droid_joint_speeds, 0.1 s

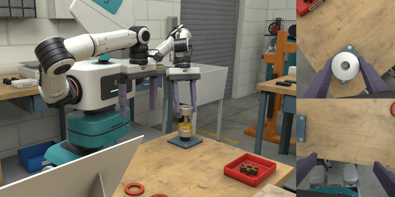R joints 128 35 -91 112 -53 97 -88, 330 -112 172, 0 0 -100, -22 -98 0, 128. L joints -39 143 63 115 120 -63 26, 420 86 139, 25 -24 -94, -68 -74 1, 57. Torso joints 244. Base. Camera 895 -916 473, -53 81 -25, 84 55 1

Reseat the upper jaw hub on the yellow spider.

[0.00, 0.00, 0.00, 0.00, 0.00, 0.00, 0.00, 0.00, -0.05, 0.00, -0.08, 0.09, -0.11, 0.12, 0.06, 0.64, 0.000, 0.000, 0.000, 0.00]
